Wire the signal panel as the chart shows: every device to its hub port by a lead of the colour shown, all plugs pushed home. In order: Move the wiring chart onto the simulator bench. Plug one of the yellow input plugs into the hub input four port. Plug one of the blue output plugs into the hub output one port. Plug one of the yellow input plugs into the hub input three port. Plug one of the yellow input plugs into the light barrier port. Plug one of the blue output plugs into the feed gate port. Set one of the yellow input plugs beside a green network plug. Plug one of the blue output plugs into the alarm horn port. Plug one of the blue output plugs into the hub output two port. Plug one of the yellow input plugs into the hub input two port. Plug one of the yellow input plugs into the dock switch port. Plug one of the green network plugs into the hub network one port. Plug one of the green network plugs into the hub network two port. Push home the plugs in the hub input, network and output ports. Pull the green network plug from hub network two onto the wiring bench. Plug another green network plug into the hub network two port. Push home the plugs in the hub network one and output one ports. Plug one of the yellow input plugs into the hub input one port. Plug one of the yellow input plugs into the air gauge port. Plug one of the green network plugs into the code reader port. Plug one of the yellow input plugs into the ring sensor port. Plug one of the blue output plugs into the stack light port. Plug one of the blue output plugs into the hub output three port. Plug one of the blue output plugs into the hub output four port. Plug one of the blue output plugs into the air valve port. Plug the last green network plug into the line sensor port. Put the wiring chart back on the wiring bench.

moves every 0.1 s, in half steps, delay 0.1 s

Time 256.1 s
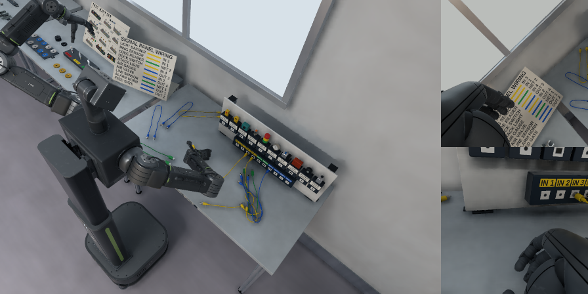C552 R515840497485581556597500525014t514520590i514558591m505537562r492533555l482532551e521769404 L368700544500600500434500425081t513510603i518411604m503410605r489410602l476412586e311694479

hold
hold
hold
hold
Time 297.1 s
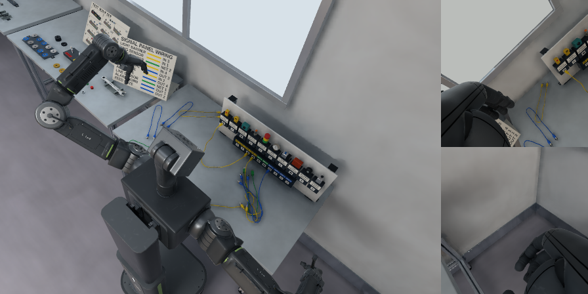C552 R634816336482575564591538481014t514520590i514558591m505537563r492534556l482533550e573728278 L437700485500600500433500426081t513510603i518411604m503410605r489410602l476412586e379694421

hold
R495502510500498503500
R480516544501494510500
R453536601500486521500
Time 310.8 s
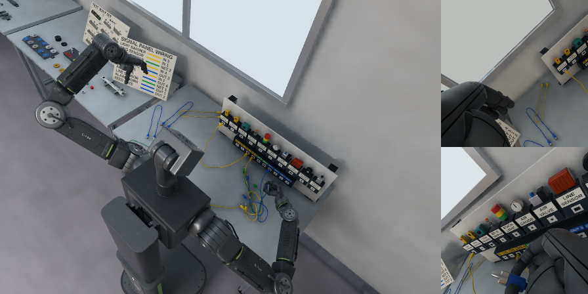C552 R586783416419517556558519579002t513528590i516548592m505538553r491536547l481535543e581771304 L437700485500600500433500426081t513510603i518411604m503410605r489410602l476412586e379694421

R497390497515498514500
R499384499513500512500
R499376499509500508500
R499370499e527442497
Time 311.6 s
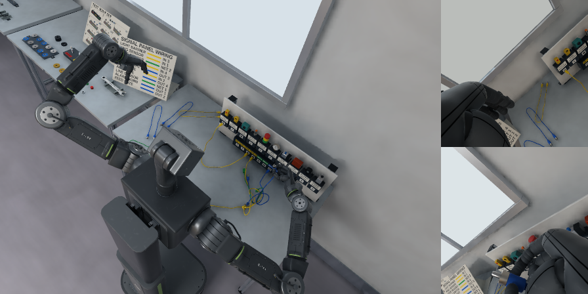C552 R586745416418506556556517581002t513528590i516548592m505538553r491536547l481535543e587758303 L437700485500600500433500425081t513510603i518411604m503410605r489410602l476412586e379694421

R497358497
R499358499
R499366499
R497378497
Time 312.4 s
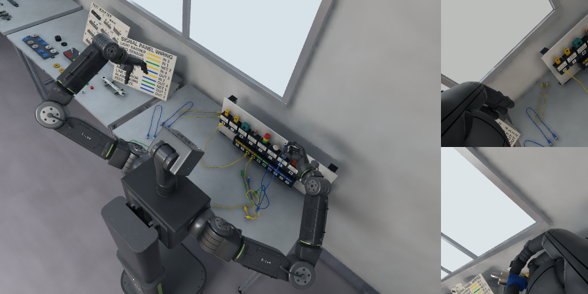C552 R586707416418506556556517581002t512528591i517548592m505538553r491536547l481535543e594746312 L437700485500600500433500426081t513510603i518411604m503410605r489410602l476412586e379694421

R497408497
R499408499
R499408499
R499410499e512456543
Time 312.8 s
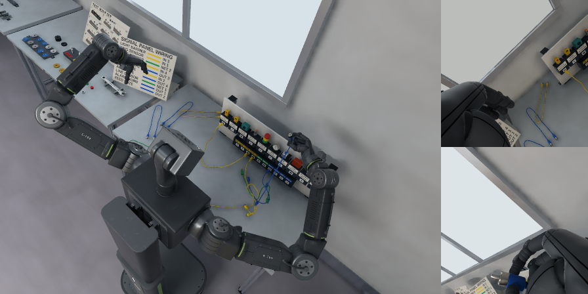C552 R586694416417506556556517581002t512528591i517548592m505538553r491536547l481535543e597741319 L437700485500600500433500425081t513510603i518411604m503410605r489410602l476412586e379694421

R497408497e510452545
R497410497e506446537 Le500500500
R497408497e504442534
R497408497
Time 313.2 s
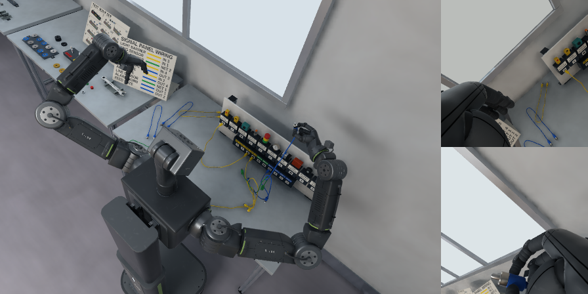C552 R586680416417506556556517581002t512528591i517548592m505538553r491536547l481535543e598734325 L437700485500600500433500425081t513510603i518411604m503410605r489410602l476412586e379694421

R497418497
R497432497
R496454498
R497472497
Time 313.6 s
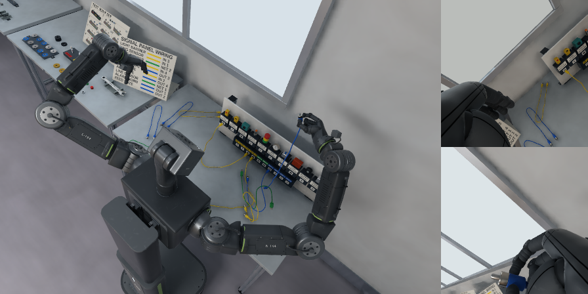C552 R586668416417506556556517581002t512528591i517548592m505538553r491536547l481535543e598726331 L437700485500600500433500426081t513510603i518411604m503410605r489410602l476412586e379694421

hold
Rt503513494
hold
hold
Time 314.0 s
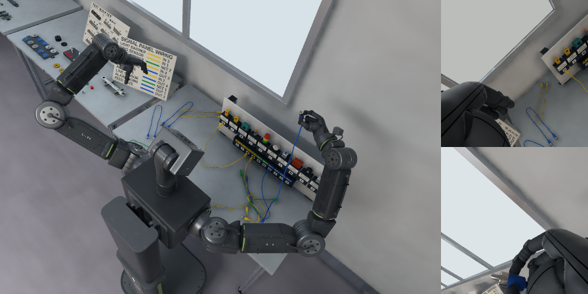C552 R586666416418506556556517581002t512528591i517548592m505538553r491536547l481535543e598724333 L437700485500600500433500426081t513510603i518411604m503410605r489410602l476412586e379694421

hold
hold
hold
hold
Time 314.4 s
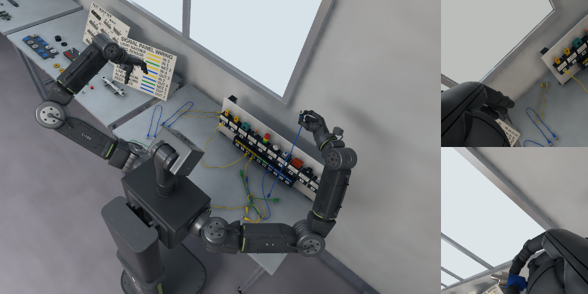C552 R586666416418505556556517581002t512528591i517548592m505538553r491536547l481535543e598724333 L437700485500600500433500426081t513510603i518411604m503410605r489410602l476412586e379694421

hold
hold
hold
Rt504513493
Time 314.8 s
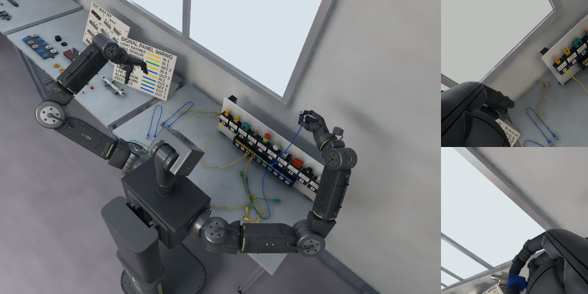C552 R586666416418505556556517581002t512528591i517548592m505538553r491536547l481535543e598724333 L437700485500600500433500426081t513510603i518411604m503410605r489410602l476412586e379694421

hold
hold
hold
hold
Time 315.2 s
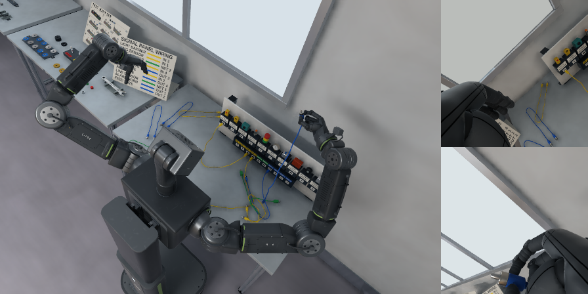C552 R586666416418505556556517581002t512528591i517548592m505538553r491536547l481535543e598724333 L437700485500600500433500426081t513510603i518411604m503410605r489410602l476412586e379694421

hold
hold
hold
hold
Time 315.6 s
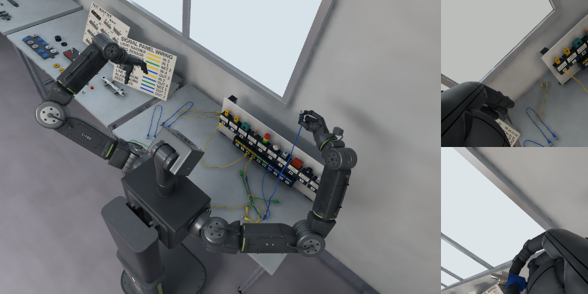C552 R586666416418505556556517581002t513528591i517548592m505538553r491536547l481535543e598724332 L437700485500600500433500426081t513510603i518411604m503410605r489410602l476412586e379694421

hold
hold
hold
hold
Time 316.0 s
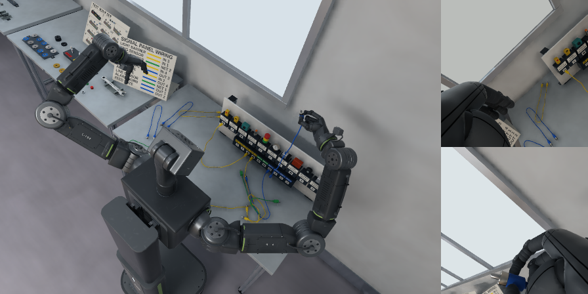C552 R586666416418505556556517581002t512528591i517548592m505538553r491536547l481535543e598724333 L437700485500600500433500426081t513510603i518411604m503410605r489410602l476412586e379694421

hold
hold
hold
hold
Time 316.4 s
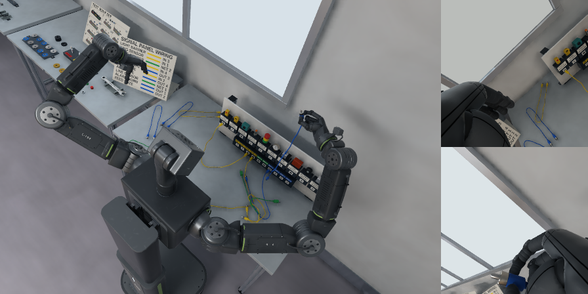C552 R586666416418505556556517581002t513528591i517548592m505538553r491536547l481535543e598724333 L437700485500600500433500426081t513510603i518411604m503410605r489410602l476412586e379694421

hold
hold
hold
hold
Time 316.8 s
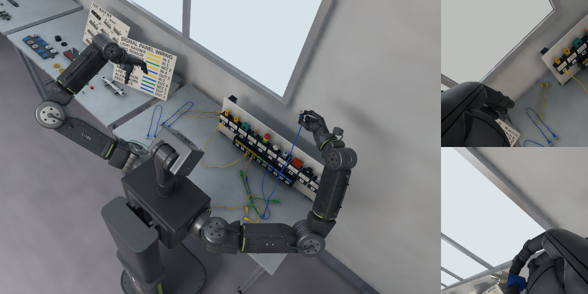C552 R586666416418505556556517581002t513528591i517548592m505538553r491536547l481535543e598724333 L437700485500600500433500426081t513510603i518411604m503410605r489410602l476412586e379694421

hold
hold
hold
hold
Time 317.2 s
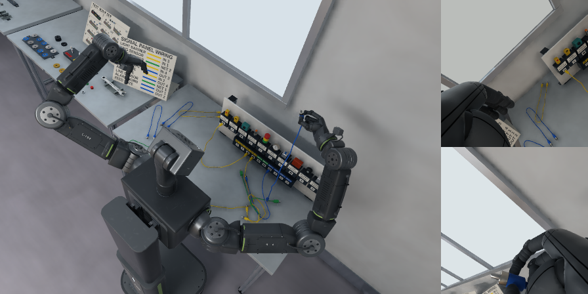C552 R586666416418505556556517581002t513528591i517548592m505538553r491536547l481535543e598724332 L437700485500600500433500426081t513510603i518411604m503410605r489410602l476412586e379694421

hold
Rt505513493
hold
hold
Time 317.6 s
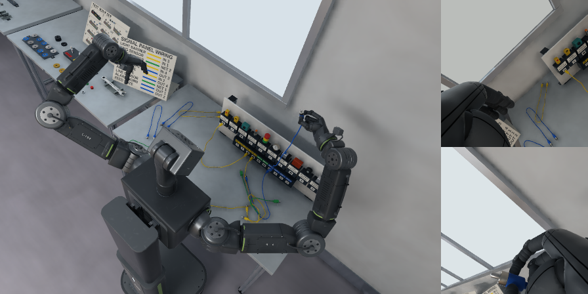C552 R586666416418505556556517581002t513528591i517548592m505538553r491536547l481535543e598724333 L437700485500600500433500426081t513510603i518411604m503410605r489410602l476412586e379694421

hold
hold
hold
hold
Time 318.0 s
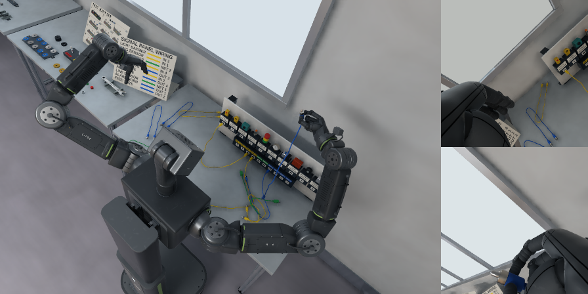C552 R586666416418505556556517581002t515528591i517548592m505538553r491536547l481535543e598724333 L437700485500600500433500426081t513510603i518411604m503410605r489410602l476412586e379694421

hold
hold
hold
hold
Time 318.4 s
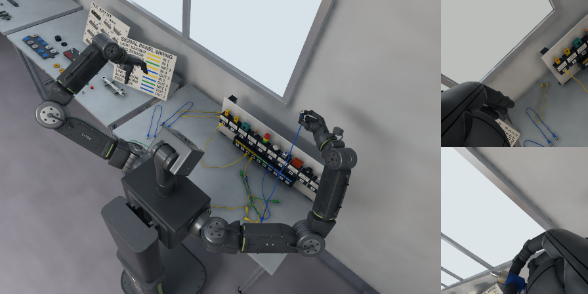C552 R586666416418505556556517581002t515528590i517548592m505538553r491536547l481535543e598724333 L437700485500600500433500426081t513510603i518411604m503410605r489410602l476412586e379694421

hold
hold
hold
hold
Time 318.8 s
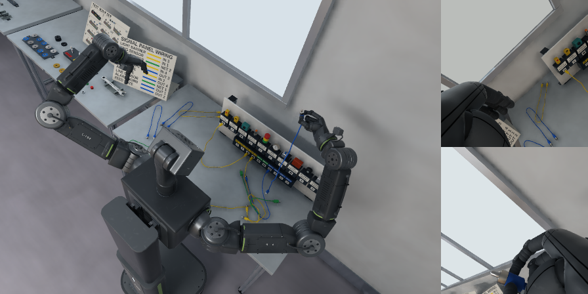C552 R586666416418505556556517581002t515528590i517548592m505538553r491536547l481535543e598724333 L437700485500600500433500426081t513510603i518411604m503410605r489410602l476412586e379694421

hold
Rt502513494
hold
hold
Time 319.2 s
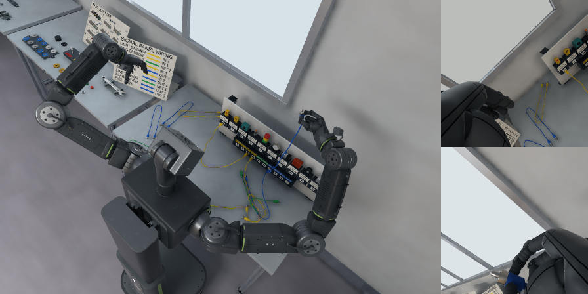C552 R586666416418505556556517581002t515528590i517548592m505538553r491536547l481535543e598724333 L437700485500600500433500426081t513510603i518411604m503410605r489410602l476412586e379694421

hold
hold
hold
hold
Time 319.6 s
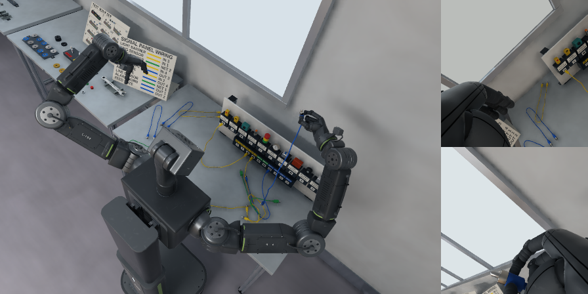C552 R586666416418505556556517581002t514528591i517548592m505538553r491536547l481535543e598724333 L437700485500600500433500426081t513510603i518411604m503410605r489410602l476412586e379694421

hold
hold
hold
hold
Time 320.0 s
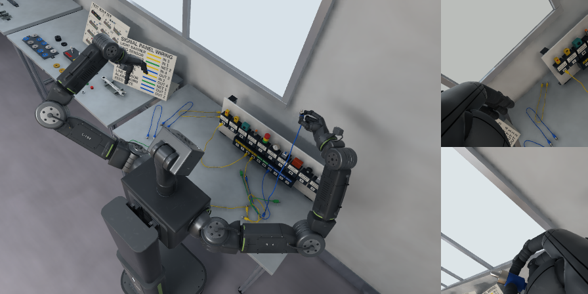C552 R586666416418505556556517581002t514528591i517548592m505538553r491536547l481535543e598724332 L437700485500600500433500426081t513510603i518411604m503410605r489410602l476412586e379694421

hold
hold
hold
hold
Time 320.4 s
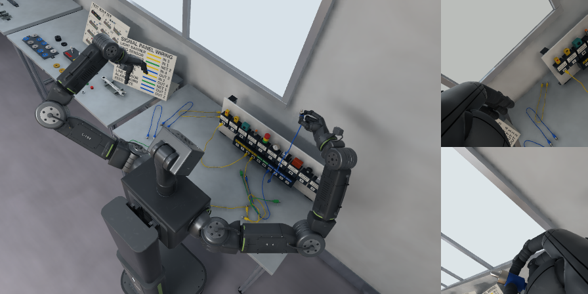C552 R586666416418505556556517581002t514528591i517548592m505538553r491536547l481535543e598724333 L437700485500600500433500426081t513510603i518411604m503410605r489410602l476412586e379694421

hold
hold
hold
hold
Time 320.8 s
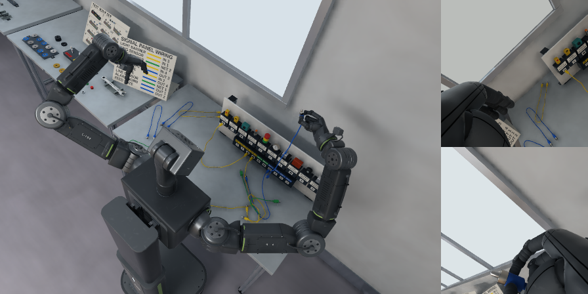C552 R586666416418505556556517581002t514528591i517548592m505538553r491536547l481535543e598724333 L437700485500600500433500426081t513510603i518411604m503410605r489410602l476412586e379694421

hold
hold
hold
R490510477499500499500
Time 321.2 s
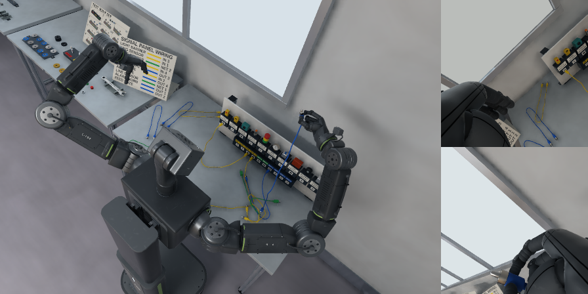C552 R586666416418505556556517581002t514528591i517548592m505538553r491536547l481535543e598724333 L437700485500600500433500426081t513510603i518411604m503410605r489410602l476412586e379694421

R484522455496500496500
R477532438493500493500
R475538429492500491500
R475540426492500491500
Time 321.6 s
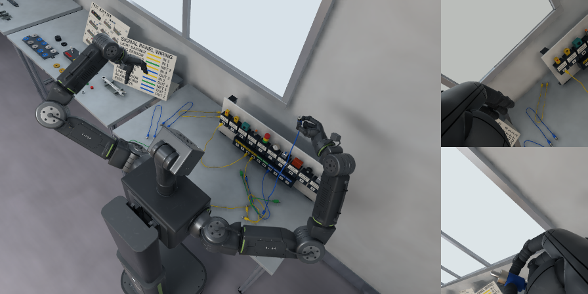C552 R584669411418508557557517580002t514528591i517548592m505538553r491536547l481535543e598726328 L437700486500600500433500426081t513510603i518411604m503410605r489410602l476412586e379694421

R475540426491498492500
R473540428491498492500
R473540428491498492500
R472540426491498492500t501513494
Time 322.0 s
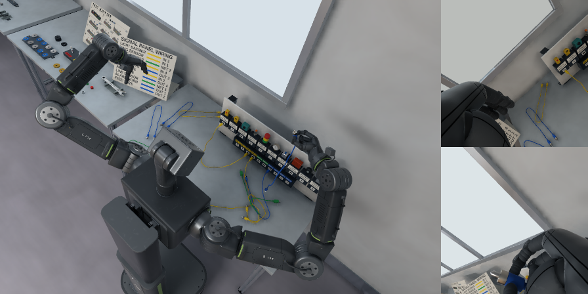C552 R580676400418514556558518580002t514528591i517548592m505538553r491536547l481535543e596729316 L437700485500600500433500426081t513510603i518411604m503410605r489410602l476412586e379694421

R472540426492500491500
R472540426492500491500
R473540428492500491500
R474544432489498491500
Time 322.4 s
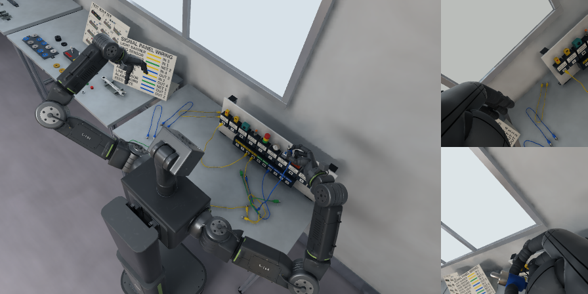C552 R576682389419519556559519579002t513528591i517548592m505538553r491536547l481535543e591730302 L437700485500600500433500426081t513510603i518411604m503410605r489410602l476412586e379694421

R477552438489500491500
R480568451486506493500e401454385
R487586461485514495500e390454391
R502600469482520495500
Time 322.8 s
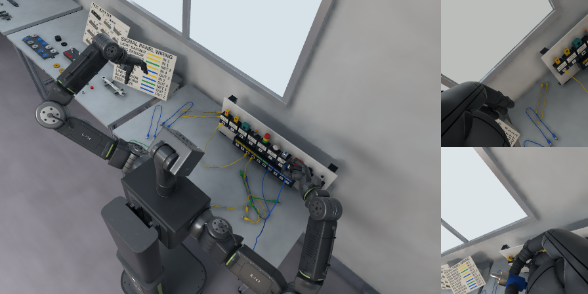C552 R573691380421526556561521577002t513528591i517548592m505538553r491536547l481535543e580726285 L437700485500600500433500426081t513510603i518411604m503410605r489410602l476412586e379694421

R523608469480526496500
R548610463479528497500
R567608454477530499500
R580606448476532500500
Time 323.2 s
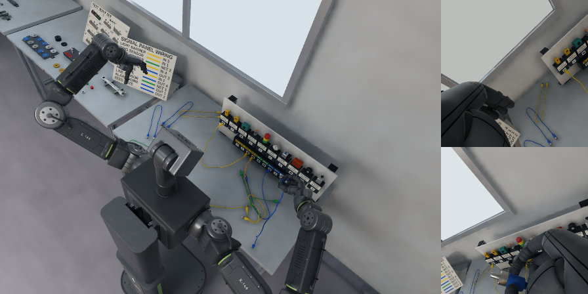C552 R577707376429532562570527566002t513528591i517548592m505538553r491536547l481535543e564721272 L436700485500600500433500426081t513510603i518411604m503410605r489410602l476412586e379694421

R586606443474532501500
R587606444476534503500
R588606449476534503500
R588610467476536506500
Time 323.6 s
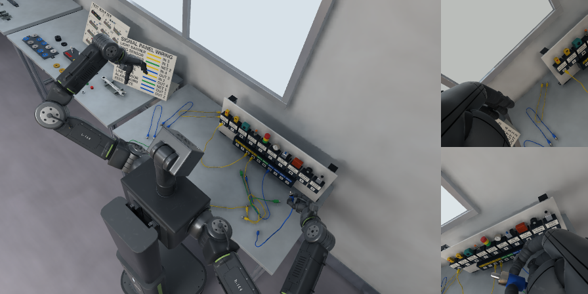C552 R590723368439539569579535550002t513528591i517548592m505538553r491536547l481535543e555719267 L437700485500600500433500426081t513510603i518411604m503410605r489410602l476412586e379694421

R587614490474536507500
R581616522473538508500
R576614553474538510500
R575602578477538510500
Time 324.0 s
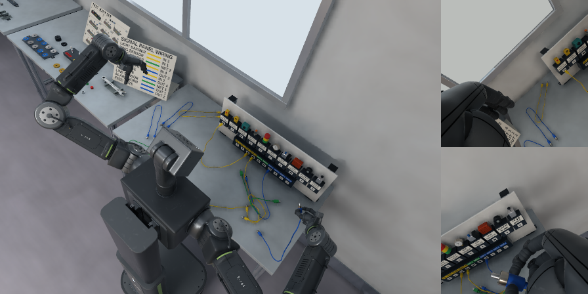C552 R604741366451546574585544529002t513528591i517548592m505538553r491536547l481535543e555715268 L436700485500600500433500426081t513510603i518411604m503410605r489410602l476412586e379694421

R576588595478538511500
R580572608479538513500
R584558616481540514500
R588552617484542515500
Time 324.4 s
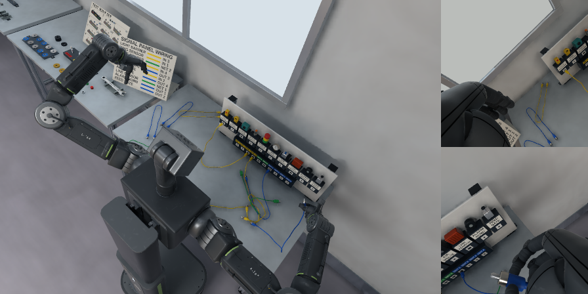C552 R615754380461553575585552508002t512528591i517548592m505538553r491536547l481535543e571715279 L437700485500600500433500425081t513510603i518411604m503410605r489410602l476412586e379694421

R591554612485546516500e606714644
R584570602486550518500e578678645
R571592592486550520500t504513493e555618638
R553612581486548520500e537572614
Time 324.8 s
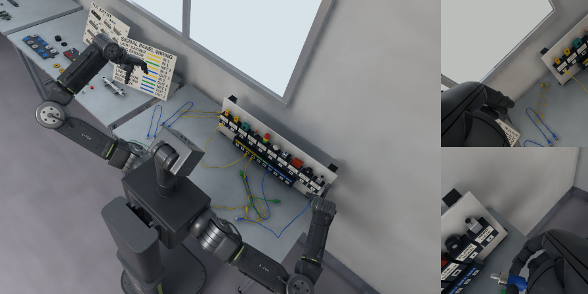C552 R629764396472557578579559485002t512528591i517548592m505538553r491536547l481535543e588742297 L437700485500600500433500426081t513510603i518411604m503410605r489410602l476412586e379694421

R541626568486546520500e523556595
R533636556488544519500
R532642549489544521500
R534644550492544521500
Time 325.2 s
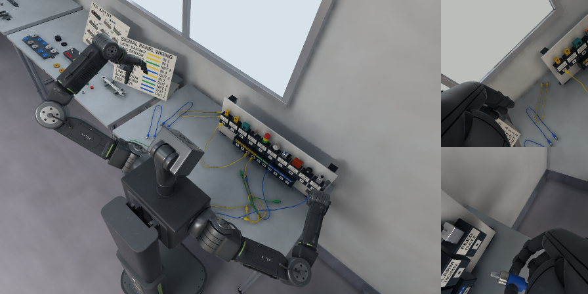C552 R637783406483560578566566464002t513528591i517548592m505538553r491536547l481535543e593753313 L437700485500600500433500425081t513510603i518411604m503410605r489410602l476412586e378694421

R535638552493542522500
R535614552493532517500
R534586550496522511500
R535558549498512504500
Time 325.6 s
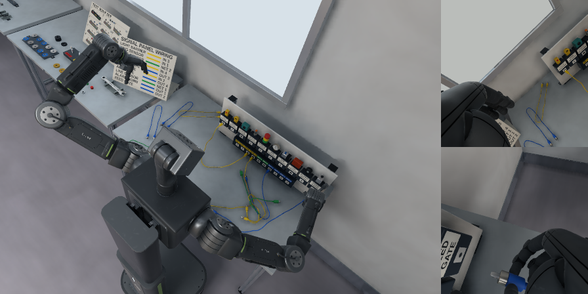C552 R643803414492562578551570450002t513528591i517548592m505538553r491536547l481535543e593762326 L437700485500600500433500425081t513510603i518411604m503410605r489410602l476412586e378694421

R537542548
R534528542
R528520534
R517512525
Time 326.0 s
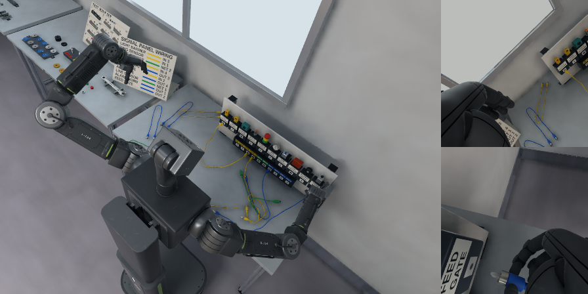C552 R649810421493562578548571448002t513528591i517548592m505538553r491536547l481535543e592765339 L437700485500600500433500426081t513510603i518411604m503410605r489410602l476412586e378694421

hold
R502500506t503511495i500490494
Rt502508497i499493496l501501499
Rt502506497i499494496
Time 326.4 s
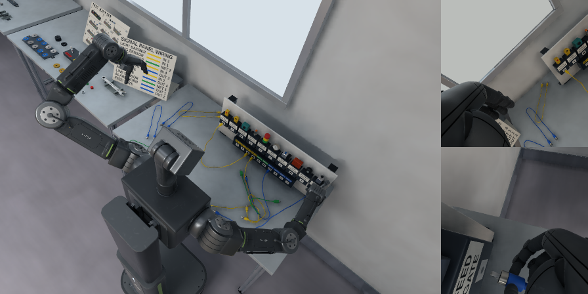C552 R650811423494562578548571448002t514528591i517548592m505538553r491536547l481535543e591765344 L437700485500600500433500426081t513510603i518411604m503410605r489410602l476412586e378694421

hold
Ri501494497
hold
hold
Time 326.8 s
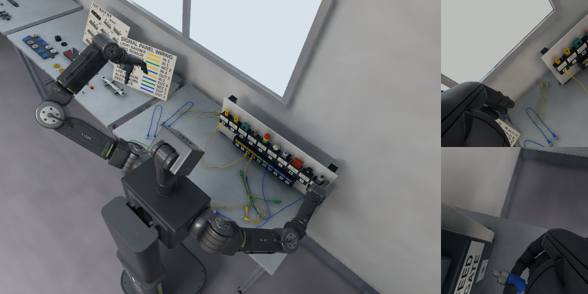C552 R650811423494562578548571448003t514527591i515548592m505538553r491536547l482536542e591765344 L437700485500600500433500426081t513510603i518411604m503410605r489410602l476412586e378694421

hold
R499498499
hold
hold
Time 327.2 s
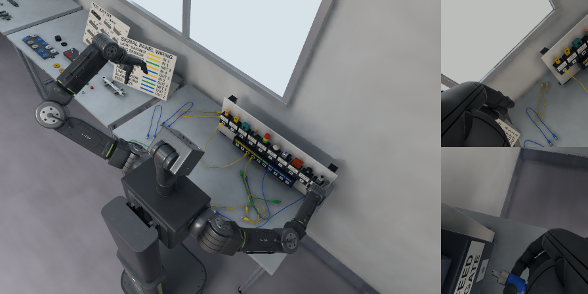C552 R650811423494562578548571448003t514527591i515548592m505538553r491536547l482536542e591765344 L437700485500600500433500426081t513510603i518411604m503410605r489410602l476412586e378694421

R501500501501496499500
R505502506501492499500
R508502509501490499500t500506498
R509502510l500500501
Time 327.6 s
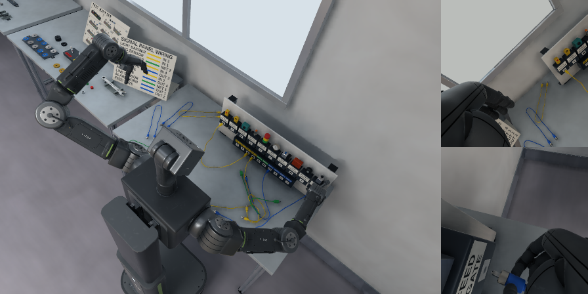C552 R651812424493561579550571449003t514527591i515548592m505538553r491536547l482536542e591765344 L437700485500600500433500426081t513510603i518411604m503410605r489410602l476412586e378694421

R506500510
R507500507r500500501
R504498504m500500501
hold
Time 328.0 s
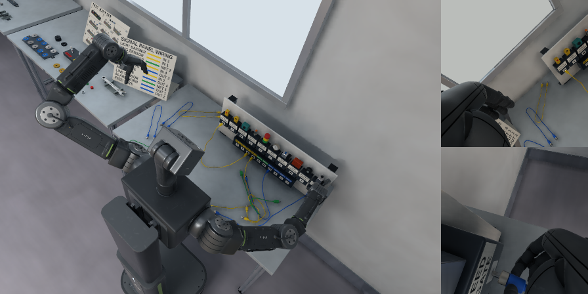C552 R652812425491561578551571451003t513527591i515548592m505538553r491536547l482536543e591764348 L437700486500600500433500426081t513510603i518411604m503410605r489410602l476412586e378694421

hold
hold
Rt501507497i502492496
Rt501509496i502491495m500500499
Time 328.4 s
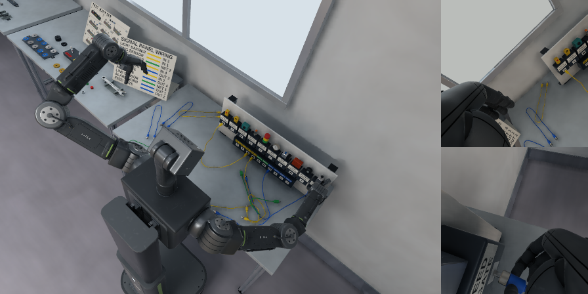C552 R652812426491561578551571451003t513527591i515548592m505538553r491536547l482536543e591764349 L437700485500600500433500426081t513510603i518411604m503410605r489410602l476412586e378694421

Rt501510495i502490494r500500499
R501496499t501511495i501489494
R501494499i501489493
R503490497
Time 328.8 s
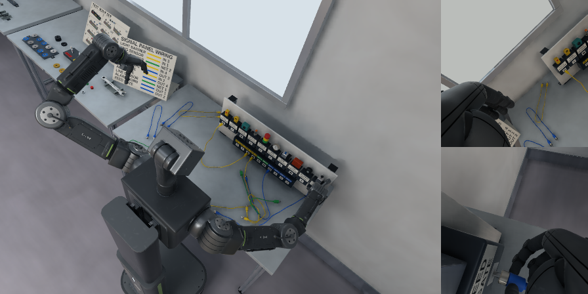C552 R653812425491561578551571451002t513528590i518548592m505538553r491536547l482536543e591764349 L437700485500600500433500426081t513510603i518411604m503410605r489410602l476412586e378694421

R503488497
R502488496
hold
hold
